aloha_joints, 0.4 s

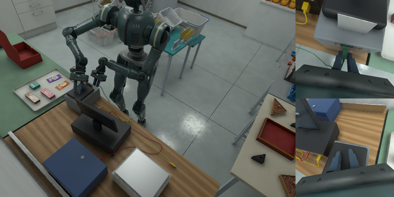R joints 60 41 -81 103 30 -51 52, 560 -107 146, 67 29 -68, 40 -92 1, 24. L joints 28 -5 -69 91 -5 -92 66, 398 -104 59, 54 -3 -84, -6 -100 0, 16. Torso joints 467. Base. Camera 1138 649 1080, -63 -26 -74, -48 87 10
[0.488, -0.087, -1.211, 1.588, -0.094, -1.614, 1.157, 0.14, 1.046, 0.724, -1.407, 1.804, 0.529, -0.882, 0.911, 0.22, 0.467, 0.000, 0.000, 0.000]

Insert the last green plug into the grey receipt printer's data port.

[0.508, -0.089, -1.201, 1.546, -0.104, -1.562, 1.151, 0.00, 1.042, 0.709, -1.421, 1.769, 0.543, -0.879, 0.895, 0.22, 0.466, 0.000, 0.000, 0.000]
